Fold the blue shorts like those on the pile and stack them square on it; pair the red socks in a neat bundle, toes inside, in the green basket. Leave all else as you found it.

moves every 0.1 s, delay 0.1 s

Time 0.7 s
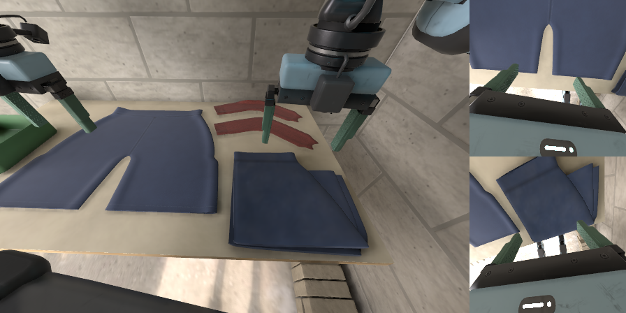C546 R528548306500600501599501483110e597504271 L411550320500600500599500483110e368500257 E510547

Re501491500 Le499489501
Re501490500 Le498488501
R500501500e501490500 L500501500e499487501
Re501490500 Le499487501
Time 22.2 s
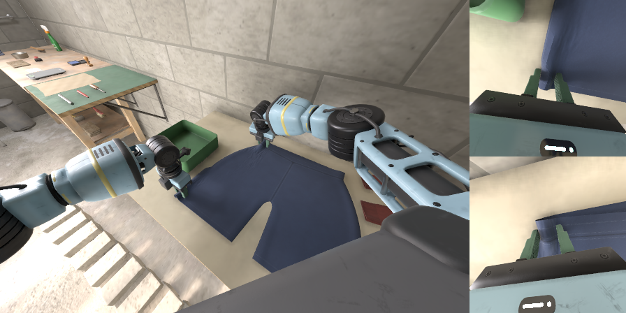C545 R537628399519594529584499447029e565551322 L450629330500600501582500442025e401560272 E483546

R502503499500500501494 L501502499499500501494
R503503499
R502503499500500500494 L501501499500500500495
R503503499 L501501499
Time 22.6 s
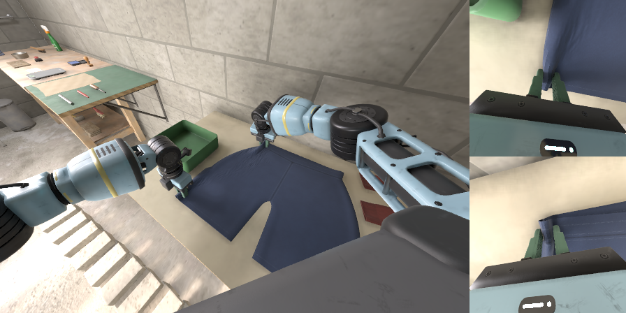C545 R537628399518594528584500446017e567551322 L451629330500600500582500442015e401560272 E483546

R503503499500500500493 L501502499500500500495
L502502498
R503503499500500500497 L502502498500500501494
R503503498
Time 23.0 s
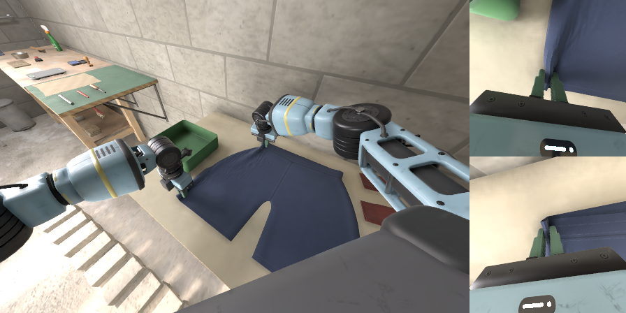C545 R538628399518594529584500446009e568551322 L452629329500600501582500442011e401559272 E483546

R503503499 L502502499499500500494
R503503499 L502503498499500500494
R503503499 L502503498500500500495
R503503499
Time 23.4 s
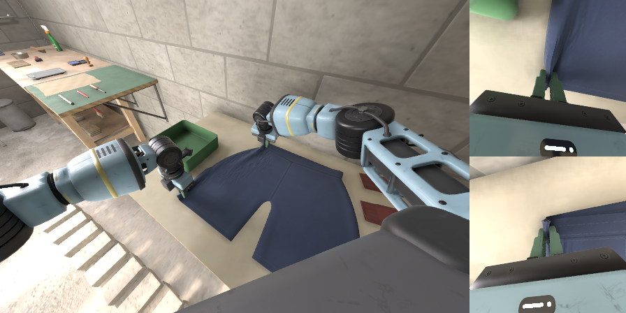C545 R539628398518594529584500446009e569550322 L452629329500600500582500442010e401559272 E483546

hold
hold
hold
R503498500 L501496499498500500500
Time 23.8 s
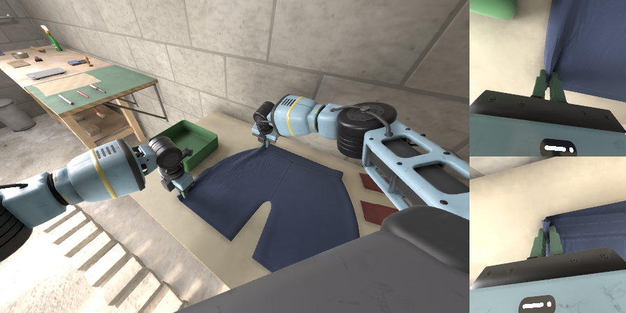C545 R539628398518594529584500447009e570550322 L452629329500600501582501442010e401559272 E483546

R503493499 L502489499
R504489499 L503482500498500501500
R503486498 L504477498
R504484497500501500500 L505474497498500501500
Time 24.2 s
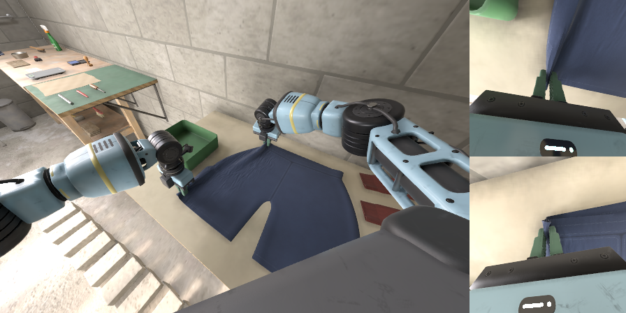C545 R540624397518594528584500446009e573547322 L454622328499600498582500442009e402556273 E483546

R505483496 L505473497498500502500
R506483496500501500500e511484498 L507473496498500502500
R508483495 L508473496498500502500e505483505
R508483494 L510473494498500502500e506482505
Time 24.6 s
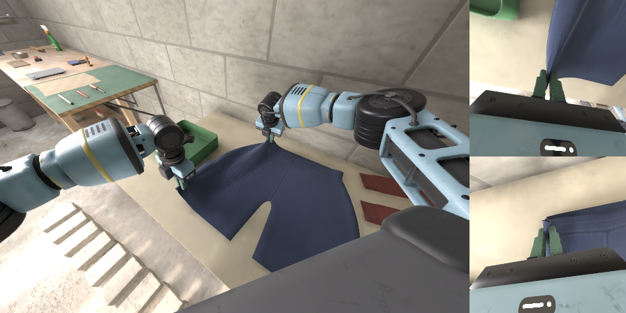C545 R543616395519594528584500445009e578541321 L456610326496600495582500442009e404550275 E483546

R510484493501501501500 L512473493498500502500
R511484493 L515475491499500502500
R512485492501501501500 L516476490499500503500
R512486491501500502500 L517478489499500503500
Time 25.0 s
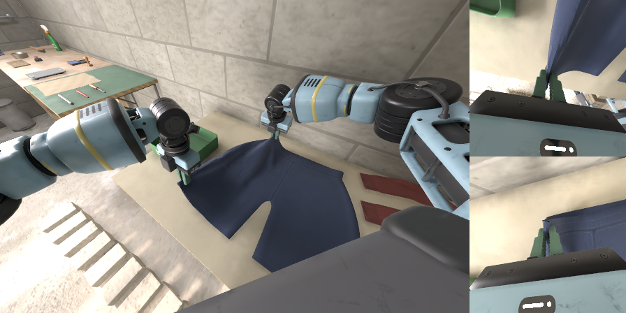C545 R547609391517594530583502444008e586536319 L463598323493600494582502442009e407543277 E483546

R513487491502500503500 L517480489500500503500
R513489491502501502500 L517483489
R512490492502501502500 L516485490500500502500
R511493493501500502500 L515488490500500502500
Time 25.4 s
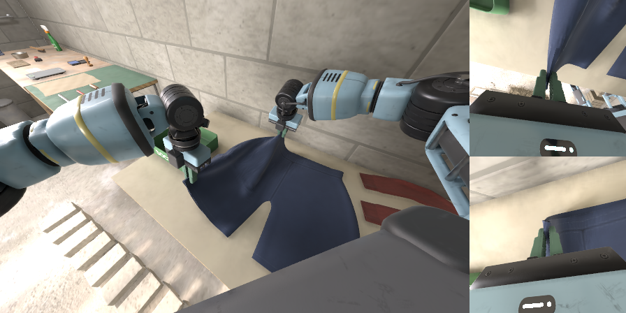C545 R552604388514594532582507444008e596533315 L470590318489599494582505442009e412539279 E483546

R509494494501500502500 L512490492500500502500
R505497496 L507494496
hold
R500500500
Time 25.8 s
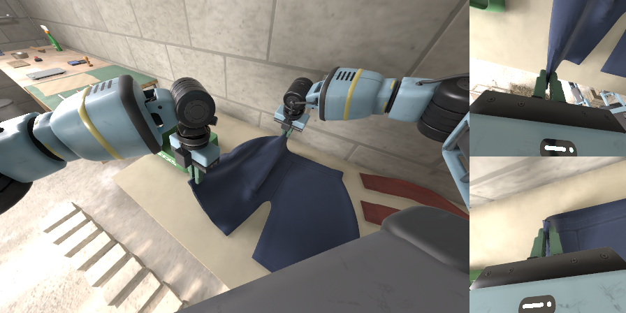C545 R555603386512594533582509444008e599533314 L473588316487599494581507442009e414537280 E483546

hold
hold
hold
R501500501
hold
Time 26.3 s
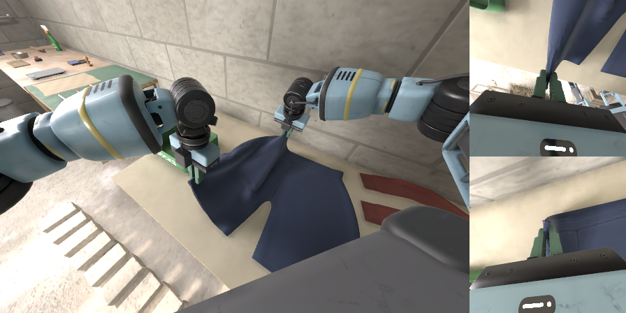C545 R555602386512594533582509444008e600533313 L473588316488599494581507442009e414537280 E483546

hold
hold
hold
hold
R505496497501500501500 L505494496500500501500e504492501
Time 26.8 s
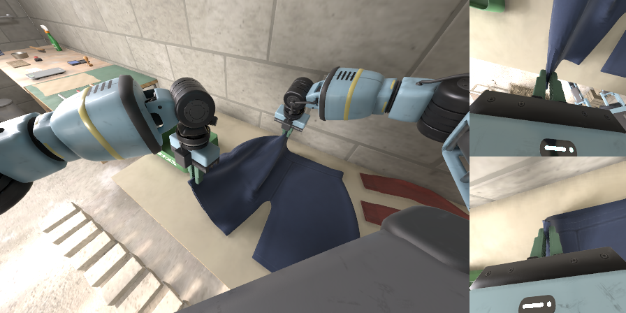C545 R555603386512594533582509444008e600533313 L473588316488599494582507442009e414537280 E483546

R510491494503501502500 L511488492500500502500e508482501
R514488491504501503500 L515484489500500503500e514476502
R515488490504501504500 L518483487500500503500e516478502
R518490489505501504500 L520483486500500503500e518481502
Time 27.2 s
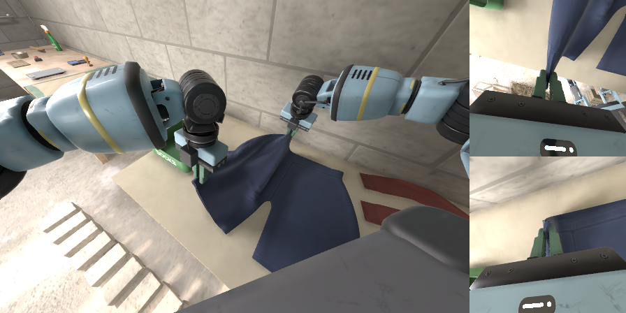C545 R560598382509592537581515443008e608532308 L479581312484599494581510443009e419529280 E483546

R519489488505501504500 L522482484500500503500e519476501
R521493486505501505500 L524483483501500503500e521476499
R522497485505501505500 L525485482501500504500e523486501
R522499486505500505500 L525486482501500504500e524495503
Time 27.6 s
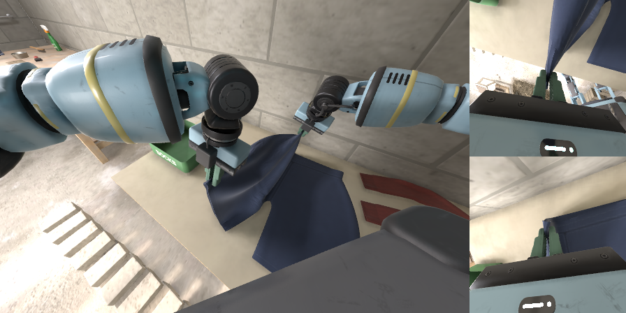C545 R569595376503590544579525444007e621533298 L489574305479598496581515443009e428520281 E483546

R521500486505500505500 L525489482501499503500
R519500487504500504500 L523491484501499502500
R518503487503500504500 L521493484500500502500
R516503490503500503500 L519494486501500502500
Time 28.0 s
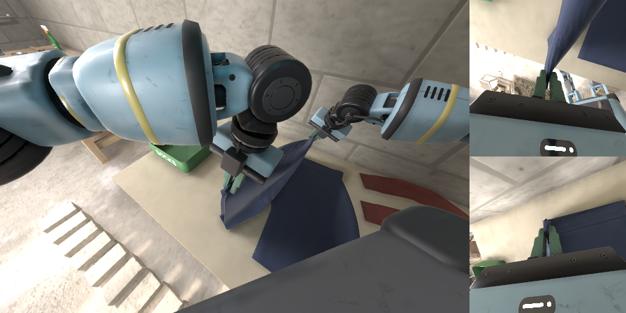C545 R577596370496587550577534446007e631537287 L500570297475597497580519443009e438518281 E483546

R513503492502500502500 L516496489501500502500
R507502495501500502500 L509498494
hold
hold
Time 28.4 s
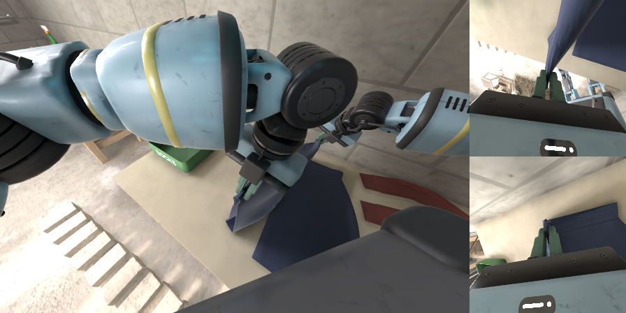C545 R581596368494585552576538447007e635539282 L504569294473596498580521444009e443517281 E483546

hold
hold
hold
hold
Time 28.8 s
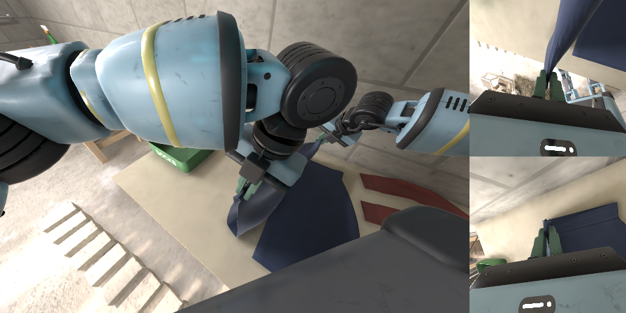C545 R581596368494586551576537447007e635539282 L504569294473596498580521443009e443517281 E483546

hold
hold
hold
hold
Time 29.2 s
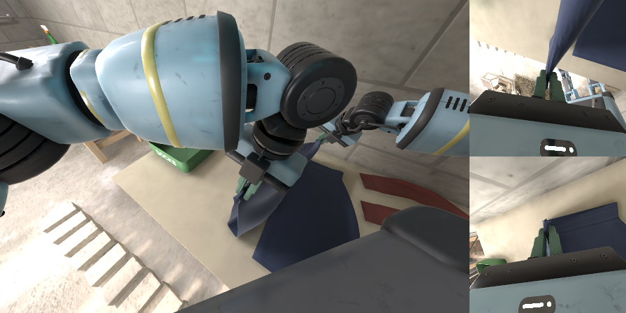C545 R581596368494586551576537447007e635539282 L504569294473596498580521443009e443517281 E483546

hold
hold
hold
hold
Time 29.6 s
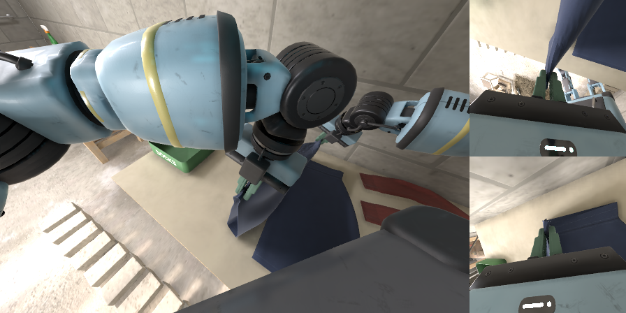C545 R581596368494586551576537447007e635539282 L504569294473596498580521443009e443517281 E483546

hold
hold
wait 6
R500500501
R498500501 L499500500 B500499499
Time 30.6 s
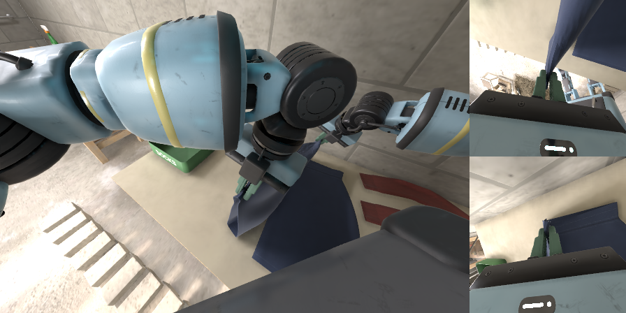C545 R581596368494586551576537447007e635539282 L504569294473596498580521443009e443517281 E483546

R496500502 L497500501 B499499498
R494500503 L495500501500499500500 B498498497
R492499503 L493499501 B497497496
R490499504500499500500 L492499502500499500500 B496496495
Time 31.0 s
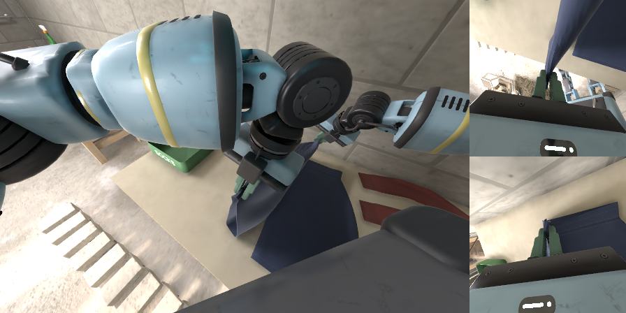C545 R579596369494586551576537447007e634538284 L502569295474596497580521444009e441517281 E483546

R488500506500498500500 L491500503 B496495495
R485500506 L489500502500499500500 B495494494
R482500507501499500500 L487500503500498500500 B495493492
R481500508501498500500 L486500503500498501500 B494493491
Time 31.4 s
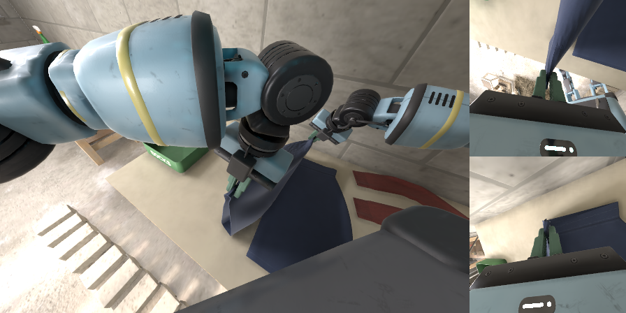C545 R573596371493586551577537448007e630537289 L498569296474596497581520445009e437518281 E483546

R480500509500498500500 L485500503500498501500 B493492490
R477500509500498500500e484492517 L482499503500498500500e483498497 B492491490
R475499509500498500500 L481499503500498500500e481497496 B492491489
R474499509500497500500 L480499504500497500500 B492490488
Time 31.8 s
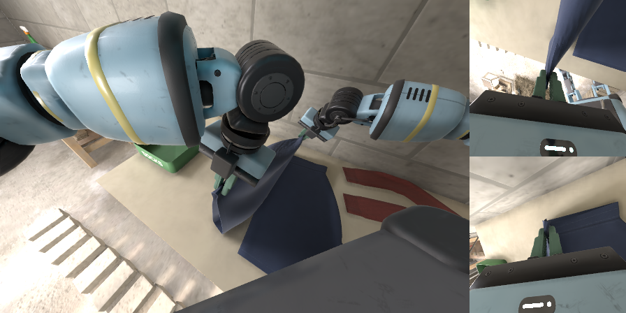C545 R563597375492585551579537451007e624535296 L491569297473596496583521448009e430517280 E483546

R472500510500497500500 L479500504500497500500 B491489487
R470500511500497500500 L479500504500497500500 B490489487
R470500510500498500500 L478500503500497500500 B490489487
R468499510501498500500 L476500503500497500500 B490488486
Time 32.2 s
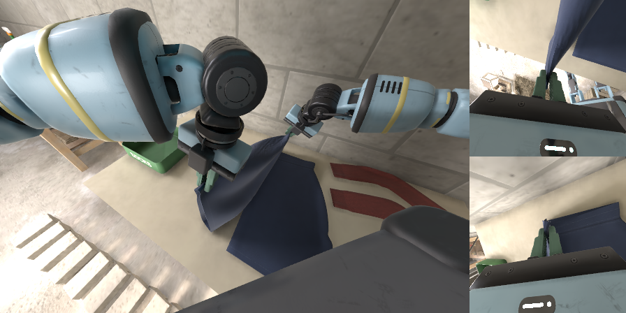C545 R551596380490586551581537454007e615533304 L482569299474596495585521452009e422518278 E483546

R466499510501497500500 L475500504500497500500 B490488485
R467501510500497500500e474497516 L475500503499497501500 B489488485
R467500510500497500500e471495516 L475499503500497501500 B489487485
R466499509500497500500 L474499502500497500500 B489487485
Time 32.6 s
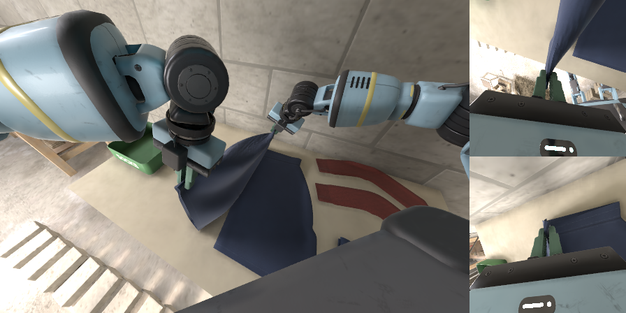C545 R537596384488586550582537457007e603532311 L471569300474596494587521455009e414518275 E483546

R465499509500497500500 L474499502500497500500 B489487484
R465501509500496500500 L474500502500497500500e480500490 B489487485
R464500508500496500500 L474500502500497500500e480499489 B489487485
R465500507500497500500 L475500501500497500500e481500489 B489487485
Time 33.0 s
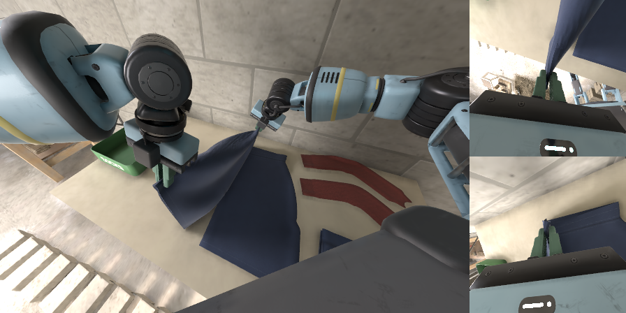C545 R521596388485586549585537462007e590532317 L459569301474596493589521459009e404519271 E483546

R465499507501497501500 L475500501500497500500 B489488485
R466501506500497500500 L475500501500497500500 B490488485
R466499507500497500500 L475499501500497500500 B490488485
R467500506500497500500 L476500500500497500500 B490488486
